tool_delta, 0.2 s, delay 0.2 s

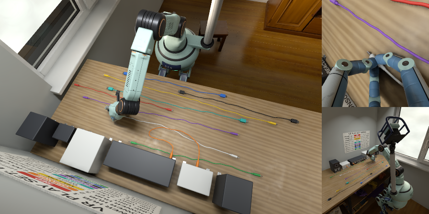R -325 852 359, -59 78 23, 73 63 -27, 0, tips 0 -4 141, 9 2 144, -9 3 144. Base. Camera 1649, -5 91 41, 100 6 0

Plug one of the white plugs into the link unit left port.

R500493491500500500524t500517488i470486474m530486475
